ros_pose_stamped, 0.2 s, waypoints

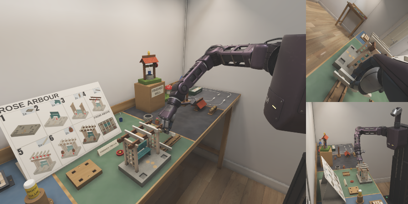R 443 -105 85, 4 11 -99, 33 94 12, 1, tips 13 33 104, 20 46 105, 5 47 105, -8 34 48, -17 32 45. Base. Camera 285 479 471, 33 -86 -38, -94 -35 -3
pose: {position: {x: 0.4429, y: -0.1047, z: 0.0854}, orientation: {x: 0.169, y: 0.984, z: 0.059, w: 0.012}}
gripper: {position: 0.0011}
thumb: {thumb_x: 0.0126, thumb_y: 0.0327, thumb_z: 0.1042}
index: {index_x: 0.0197, index_y: 0.0463, index_z: 0.1051}
middle: {middle_x: 0.0055, middle_y: 0.0465, middle_z: 0.1048}
ring: {ring_x: -0.0080, ring_y: 0.0343, ring_z: 0.0481}
little: {little_x: -0.0171, little_y: 0.0318, little_z: 0.0452}
base: {forward: 0.0000, left: 0.0000, turn_left: 0.000}

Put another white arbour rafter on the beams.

pose: {position: {x: 0.4489, y: -0.0952, z: 0.1379}, orientation: {x: 0.169, y: 0.984, z: 0.053, w: 0.013}}
gripper: {position: 0.0000}
thumb: {thumb_x: 0.0145, thumb_y: 0.0481, thumb_z: 0.0977}
index: {index_x: 0.0182, index_y: 0.0388, index_z: 0.1022}
middle: {middle_x: 0.0047, middle_y: 0.0387, middle_z: 0.1009}
ring: {ring_x: -0.0081, ring_y: 0.0340, ring_z: 0.0485}
little: {little_x: -0.0166, little_y: 0.0318, little_z: 0.0454}
base: {forward: 0.0000, left: 0.0001, turn_left: 0.000}
